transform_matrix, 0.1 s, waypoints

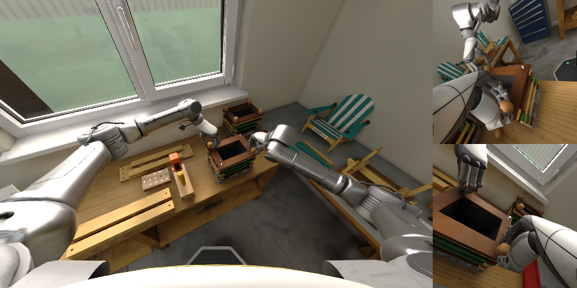R 613 -203 187, 0 1 -100, 95 32 0, 23, tips 15 32 134, 26 71 135, 6 72 135, -11 66 131. L 651 34 189, 1 0 -100, 30 95 0, 23, tips 15 -31 134, 26 -69 135, 7 -72 135, -11 -67 132. Base. Head 0 49. Camera 134 -1 786, 66 0 -75, 0 -100 0
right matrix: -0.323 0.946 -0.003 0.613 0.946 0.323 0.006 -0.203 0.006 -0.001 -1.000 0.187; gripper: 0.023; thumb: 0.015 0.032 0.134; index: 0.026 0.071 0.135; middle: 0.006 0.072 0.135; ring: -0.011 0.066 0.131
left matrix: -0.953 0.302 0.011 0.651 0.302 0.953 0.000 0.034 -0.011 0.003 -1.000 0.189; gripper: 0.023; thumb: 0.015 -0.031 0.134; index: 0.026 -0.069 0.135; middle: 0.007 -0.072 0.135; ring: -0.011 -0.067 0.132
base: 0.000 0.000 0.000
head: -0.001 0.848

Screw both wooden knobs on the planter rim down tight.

right matrix: 0.056 0.998 0.005 0.614 0.998 -0.056 0.001 -0.202 0.001 0.005 -1.000 0.187; gripper: 0.009; thumb: 0.015 0.035 0.133; index: 0.025 0.070 0.135; middle: 0.006 0.071 0.135; ring: -0.011 0.067 0.132
left matrix: -0.770 0.638 -0.001 0.652 0.638 0.770 -0.005 0.031 -0.003 -0.005 -1.000 0.191; gripper: 0.009; thumb: 0.015 -0.033 0.133; index: 0.025 -0.068 0.134; middle: 0.007 -0.071 0.134; ring: -0.011 -0.068 0.132
head: -0.004 0.848
